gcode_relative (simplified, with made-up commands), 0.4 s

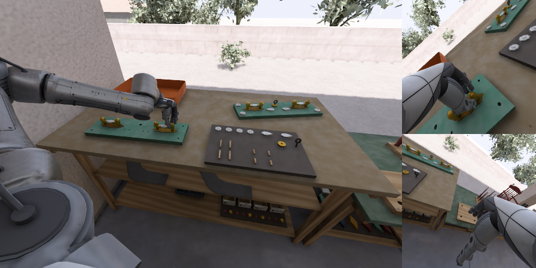R 501 -451 255, 0 0 -100, 100 0 0, 104, tips 9 -10 133, 25 112 135, 7 113 135, -11 113 131. L 580 452 67, -1 0 -100, -98 -18 1, 22, tips 15 -31 134, 25 -69 135, 7 -70 135, -11 -44 71. Base. Head 29 39. Camera 128 43 482, 68 38 -63, 49 -87 0

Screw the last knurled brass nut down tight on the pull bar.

T1 G91 G1 X0.1 Y-0.3 Z-0.3
T2 G91 G1 X0.1 Y0.2 Z0.2 A0.0 B0.0 C43.0 S21.9
